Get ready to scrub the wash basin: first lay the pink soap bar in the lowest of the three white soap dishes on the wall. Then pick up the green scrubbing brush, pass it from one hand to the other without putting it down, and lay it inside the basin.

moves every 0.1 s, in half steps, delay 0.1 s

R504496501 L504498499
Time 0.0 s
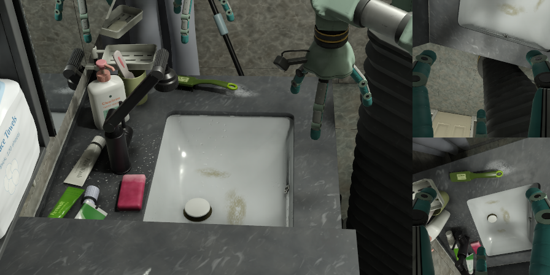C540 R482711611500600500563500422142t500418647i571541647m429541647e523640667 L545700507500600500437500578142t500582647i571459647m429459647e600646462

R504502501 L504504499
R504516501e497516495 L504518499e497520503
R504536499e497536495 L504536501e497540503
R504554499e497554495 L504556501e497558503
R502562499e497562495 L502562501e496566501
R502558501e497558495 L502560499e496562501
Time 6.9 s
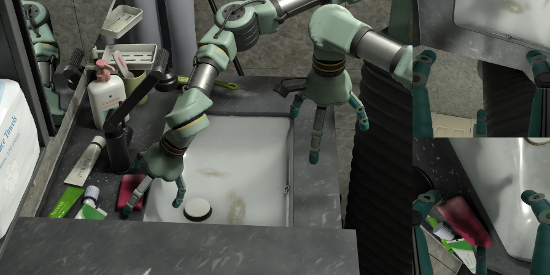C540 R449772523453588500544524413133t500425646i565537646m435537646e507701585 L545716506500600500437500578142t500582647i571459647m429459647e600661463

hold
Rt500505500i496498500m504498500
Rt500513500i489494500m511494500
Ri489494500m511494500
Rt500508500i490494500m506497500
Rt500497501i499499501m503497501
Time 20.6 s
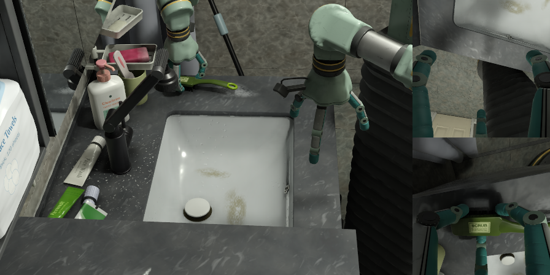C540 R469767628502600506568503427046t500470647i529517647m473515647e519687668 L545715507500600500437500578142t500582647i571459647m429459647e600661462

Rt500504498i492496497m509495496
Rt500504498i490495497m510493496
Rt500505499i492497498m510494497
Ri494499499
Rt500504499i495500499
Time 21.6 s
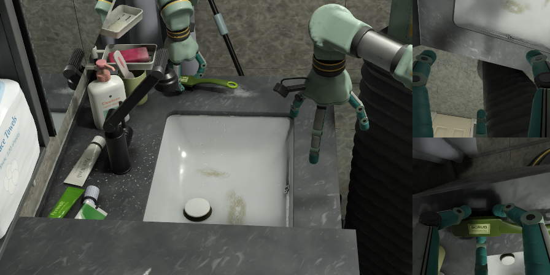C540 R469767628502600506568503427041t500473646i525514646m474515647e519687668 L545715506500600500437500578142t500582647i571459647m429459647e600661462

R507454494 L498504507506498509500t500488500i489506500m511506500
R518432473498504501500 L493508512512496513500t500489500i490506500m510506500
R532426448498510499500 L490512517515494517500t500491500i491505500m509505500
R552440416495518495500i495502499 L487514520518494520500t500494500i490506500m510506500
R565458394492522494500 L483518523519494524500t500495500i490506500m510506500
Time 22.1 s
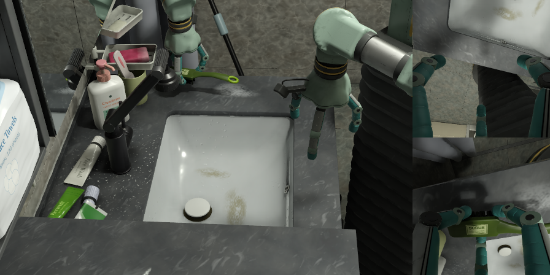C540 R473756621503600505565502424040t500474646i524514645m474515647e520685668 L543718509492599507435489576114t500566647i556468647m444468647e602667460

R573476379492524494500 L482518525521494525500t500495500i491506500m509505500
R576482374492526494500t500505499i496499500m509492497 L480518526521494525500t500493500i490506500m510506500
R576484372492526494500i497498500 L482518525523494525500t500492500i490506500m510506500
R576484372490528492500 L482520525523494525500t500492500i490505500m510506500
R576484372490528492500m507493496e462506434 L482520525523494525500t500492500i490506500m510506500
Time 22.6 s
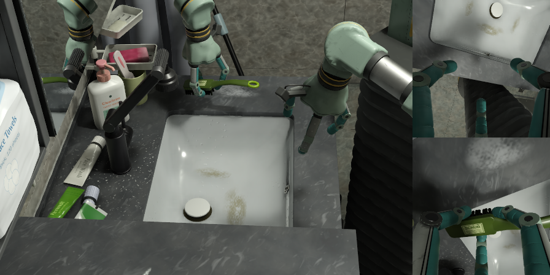C540 R488753595507600499550495414036t500474646i521515646m478514647e514686660 L538722515474594521436467569085t500556647i541477647m459476647e604680456

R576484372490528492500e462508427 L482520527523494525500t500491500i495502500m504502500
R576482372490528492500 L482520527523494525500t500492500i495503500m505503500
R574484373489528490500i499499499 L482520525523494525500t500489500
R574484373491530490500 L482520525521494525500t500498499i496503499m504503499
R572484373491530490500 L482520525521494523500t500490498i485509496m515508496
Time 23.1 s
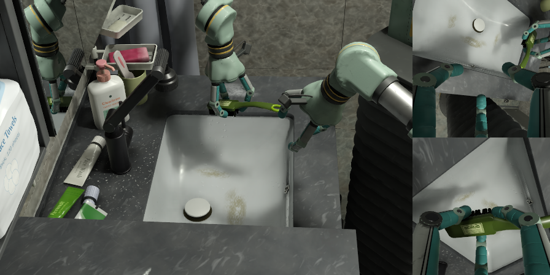C540 R503750569512599490531487406036t500474646i522514645m477513646e507689644 L533726521457584534441446560064t500543647i534481647m466481647e608694454

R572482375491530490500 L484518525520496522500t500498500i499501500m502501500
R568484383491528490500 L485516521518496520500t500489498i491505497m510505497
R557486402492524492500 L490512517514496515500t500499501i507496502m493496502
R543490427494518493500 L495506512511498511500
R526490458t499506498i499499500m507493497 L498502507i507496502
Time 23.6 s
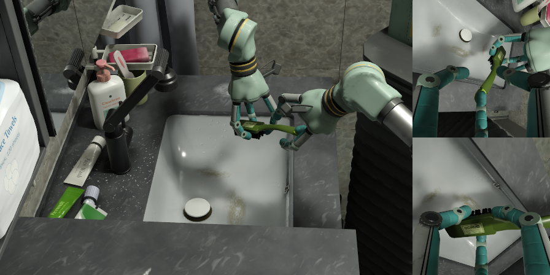C540 R515748546515597482512480403036t500474646i522514645m477513646e502693627 L529729525446573542447432551054t500537646i530483646m470483646e611706455

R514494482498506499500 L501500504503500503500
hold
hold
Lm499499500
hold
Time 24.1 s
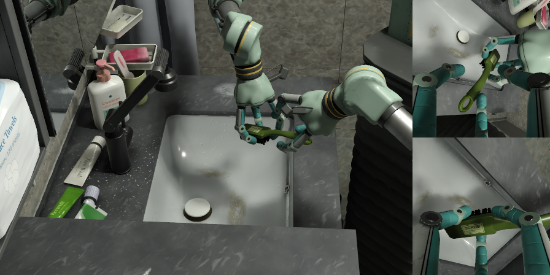C540 R517747544516597481510479403037t500474646i522514646m477513646e502694625 L529730525445572543448431550060t500538647i533481647m467481647e611708455

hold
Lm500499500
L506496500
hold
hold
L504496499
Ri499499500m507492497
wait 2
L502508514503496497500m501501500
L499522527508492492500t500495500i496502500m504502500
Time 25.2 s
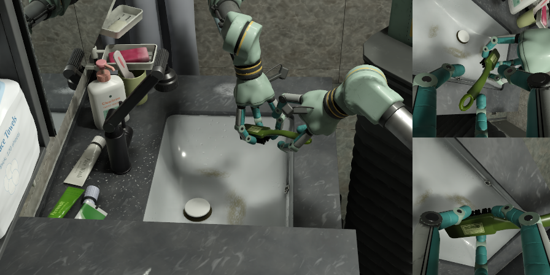C540 R517747544516597481510479403037t500474646i523514646m477513646e502694625 L529729525445572543448431550060t500538647i533481647m467481647e611708455

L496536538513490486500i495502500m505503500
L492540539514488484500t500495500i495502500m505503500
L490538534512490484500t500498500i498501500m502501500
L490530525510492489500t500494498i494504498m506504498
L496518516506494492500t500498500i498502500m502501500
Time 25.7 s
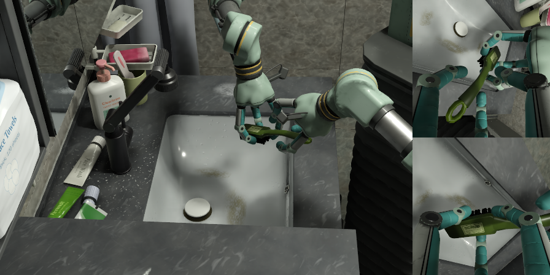C540 R517747544516597481510479403037t500474646i523513646m477513646e502694625 L528737532449573545438433540049t500532647i528484647m472484647e607713461

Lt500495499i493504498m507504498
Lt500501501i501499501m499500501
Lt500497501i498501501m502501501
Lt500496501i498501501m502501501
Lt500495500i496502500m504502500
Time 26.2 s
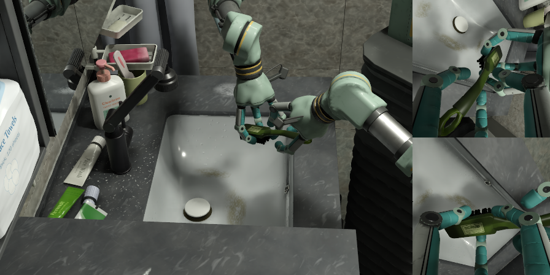C540 R517747544516597481510479403037t500474646i523513646m477513646e502694625 L527739534450574545436433538040t500528647i524486647m476486647e606714462

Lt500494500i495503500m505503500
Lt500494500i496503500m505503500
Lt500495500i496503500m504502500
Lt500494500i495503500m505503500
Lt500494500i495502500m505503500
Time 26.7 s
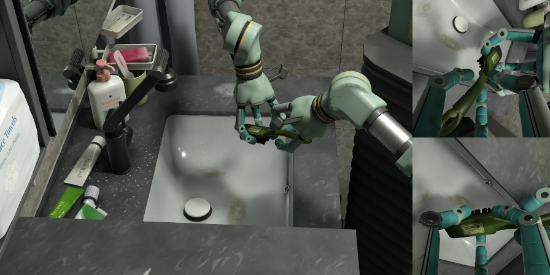C540 R517747544516597481510479403037t500474646i523513646m477513646e502694625 L527738534450574545436433538024t500519647i518490647m482490647e606714462

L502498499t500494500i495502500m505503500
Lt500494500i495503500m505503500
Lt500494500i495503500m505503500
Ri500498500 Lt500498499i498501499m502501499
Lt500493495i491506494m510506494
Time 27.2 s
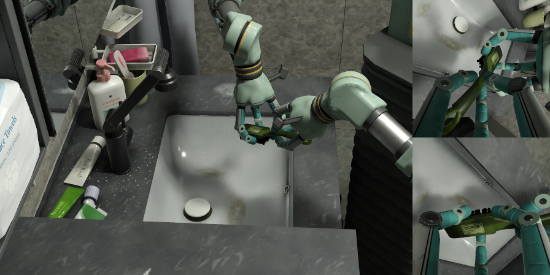C540 R517747544516597481510479403037t500474646i523513646m477513646e502694625 L527738534450574545436433538012t500512648i513492648m487492648e606714462

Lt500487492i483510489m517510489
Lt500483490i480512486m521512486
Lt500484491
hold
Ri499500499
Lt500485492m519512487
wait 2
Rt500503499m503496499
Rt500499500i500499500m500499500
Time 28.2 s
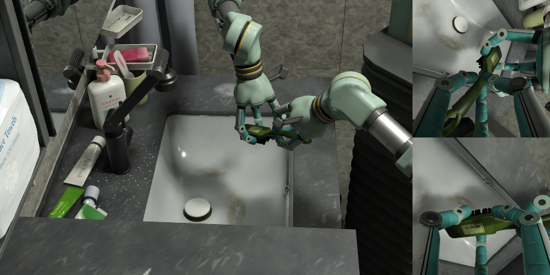C540 R517747544516597481510479403037t500474646i523513645m477513646e502694625 L527739534450574546436433537009t500511646i511493646m488493646e606714462

Rt500498500i501501500m499501500
Rt500497500i503502500m498501500
Rt500497500i503502500m497501499
hold
hold
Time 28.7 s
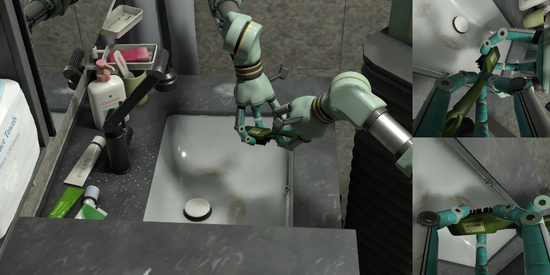C540 R517747544516597481510479403044t500470646i526515646m474515647e502694625 L527739534450574546436433537009t500511646i511493646m489493646e607714462

hold
R502496501500496500500t500491500i509505500m492504500 Li483511489
R501496504499488502500t500487500i515508500m489506500
R502496508497482503500i516509500
R500496508495478505500i513508500
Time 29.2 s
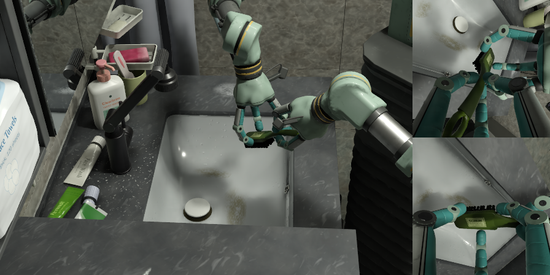C540 R516747544516597481513479403064t500460646i536520646m466519646e502694625 L527739534450574545435433538008t500511646i511494645m489494646e606714462

R501496510497478505500i505503500
R501496510497478505500i497499500
R501496510497478505500i494497500
R501496510495478503500i495497501
R502496508497482503500
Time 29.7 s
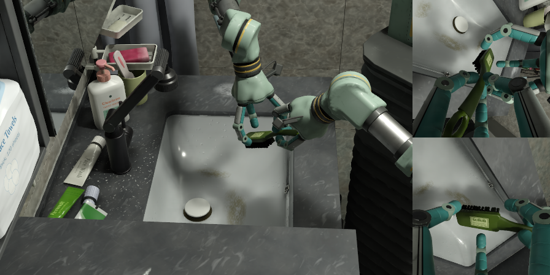C540 R516747546516597481529477407072t500457646i540523646m462521646e502693628 L527739534450574545436433538008t500512646i511494645m489494646e606714462

hold
hold
hold
hold
R499478504 L490508503501504502500
R500458508501500502500 L477520508501508502500t500484491m517512488
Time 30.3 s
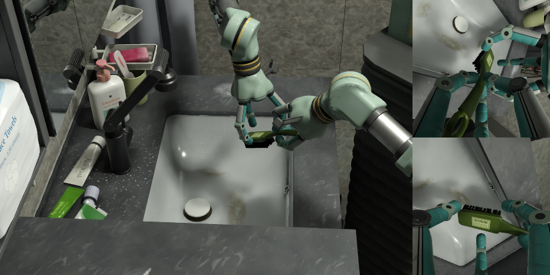C540 R516747547516597481535476409071t500457646i538522647m462521646e503692628 L527739534450574545436433538008t500512646i511494645m489494646e606714462

R512436522503500505500 L466534511498512501500
R536430534508500508500e498452507 L460538515498514501500
R564440547516500512500e498452499 L458538513498514501500
R587456555521500517500e495454483 L460538513498514501500
R597470555524500519500 L460538513499514502500
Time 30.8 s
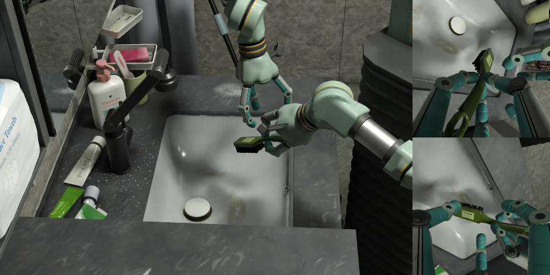C540 R520736552512598484535481408071t500457646i538522647m462521646e502686630 L520745536454574549439434543008t500512646i511494645m489494646e603716466

R594478552523500517500 L460540513499514502500
R577482542518500514500 L454542514499514502500
R558486530513500509500 L448546516498516501500
R534492518508498506500 L435558521498520501500
R517494510 L426570524499522502500
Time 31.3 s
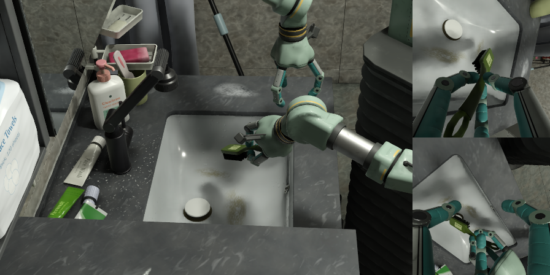C540 R537732563500600499536499407071t500457646i538522647m462521646e501679623 L509755539459575553445434551008t500512646i511494645m489494646e594719476

L424578524499524502500
L431582520499522502500
R504498499 L448582514499516502500
L474582503499510502500
L497576488
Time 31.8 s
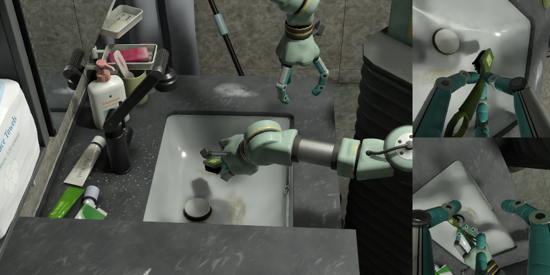C540 R538732564500600500537500407071t500457646i538522647m462521646e501679622 L495772544468575558453434559008t500512646i511494645m489494646e583719497

L516566473
L524554465
L525550462
L524550465
L523552469t500483491i484511490
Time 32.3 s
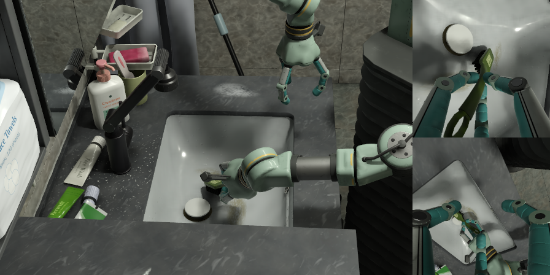C540 R538732563500600500537500407071t500457646i538522647m462521646e501679622 L497786538468575558455434560008t500512646i511494645m489494646e585725498

L522554473
L519550478
L514540484i483514488
L512524491
Lt500485492i482516486m519513487
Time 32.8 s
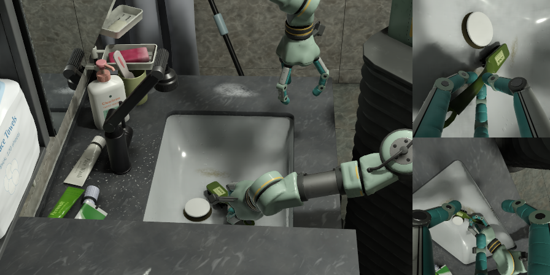C540 R538732563500600500537500407071t500457646i538522647m462521646e501679622 L500796533467574559455433559010t500510645i512491647m488493646e586728501

hold
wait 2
Lt500486493i482517485
R503498497
hold
hold
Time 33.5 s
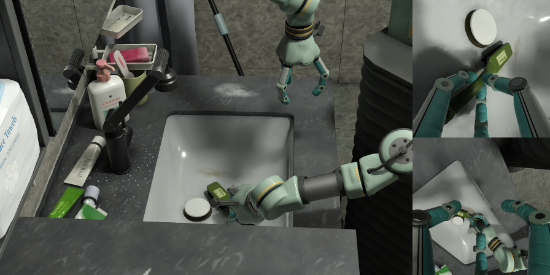C540 R538732563500600500537500407071t500457646i538522647m462521646e501679622 L500796533467574559455433559010t500510645i512491647m488493647e586728501

Li482518485m520512487
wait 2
Lt500492497i489510493m512507494
Lt500499500i499501500m501501500
Lt500501500i501499500m499499500
Lt500503499i502499499m498499499
Lt500504500i503499499m498498499
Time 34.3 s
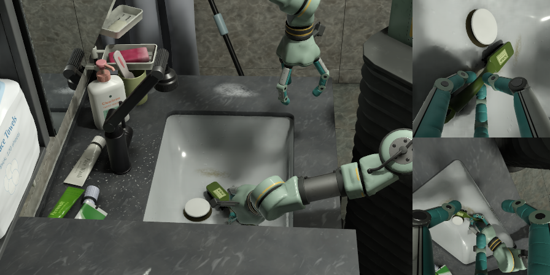C540 R538732563500600500537500407071t500457646i538522647m462521646e501679621 L500797533467574559455433559014t500511646i513489648m485492648e586728501

Lt500508500i506498499m495497499
Lt500517501i511496499m490494499
Li509497499m492495500
Lt500508501
L504494501
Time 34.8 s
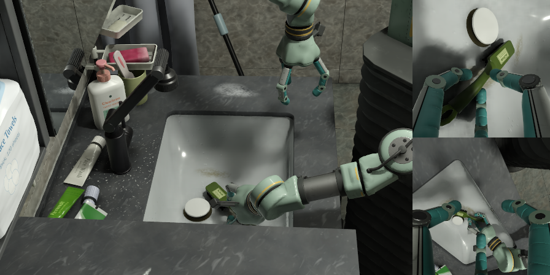C540 R538732563500600500537500407071t500457646i538522647m462521646e501679622 L500797533468575558455434560039t500528646i523486646m477487646e586728501

L504488499t500504500i505498500m495497500
L505472497t500504500
L509454494
L510440491
L513424493
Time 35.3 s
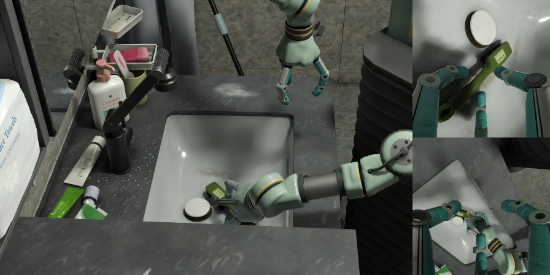C540 R538732563500600500537500407071t500457646i538522647m462521646e501679622 L500793532468575558455434560049t500532646i528484646m472484646e588727495

L509404496e513476447
L506386498e508466450
L503376503
L502376506
L500382508
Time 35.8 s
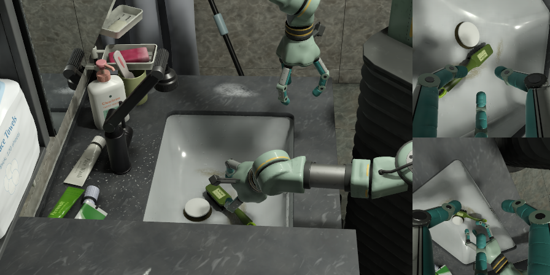C540 R538732563500600500537500407071t500457646i538522647m462521646e501679622 L501775531467575558455434560050t500532646i529484646m472483646e590723486

L500396508
L500416506
L501442504
L502468501
hold
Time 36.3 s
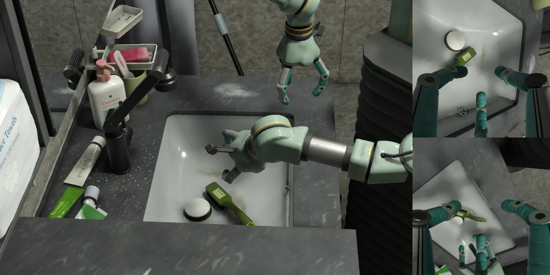C540 R538732563500600500537500407071t500457646i538522647m462521646e501679622 L500755533468575558455434560050t500532646i529484646m472483646e588712481

L504494501
hold
hold
hold
hold
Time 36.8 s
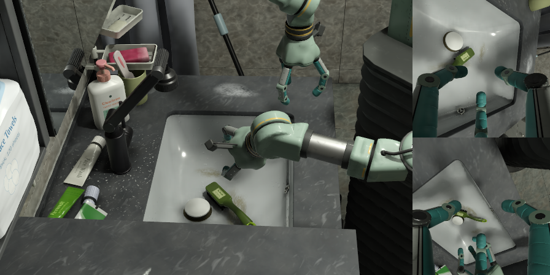C540 R538732563500600500537500407071t500457646i538522647m462521646e501679622 L501754533468575558455434560050t500532646i529484646m472483646e588712481

hold
hold
hold
hold
hold
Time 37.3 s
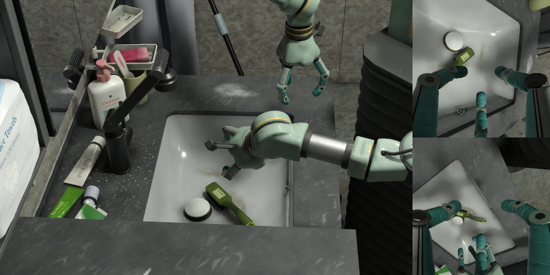C540 R538732563500600500537500407071t500457646i538522647m462521646e501679622 L501754533468575558455434560050t500532646i529484646m472483646e588712481

done
